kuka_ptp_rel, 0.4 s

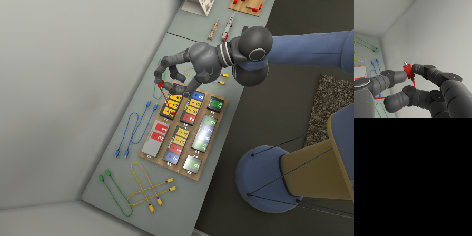R joints 37 36 -24 141 53 -111 24, 734 -311 1462, 88 -4 -47, 36 -60 72, 0, tips 0 -23 166, 15 6 174, -15 -26 118. Torso joints 939. Base. Camera 702 -1 2005, 1 -32 -95, -99 12 -5

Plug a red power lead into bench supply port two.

PTP_REL {A1 3.96, A2 -3.70, A3 -4.33, A4 -5.65, A5 -2.66, A6 2.78, A7 -3.23}
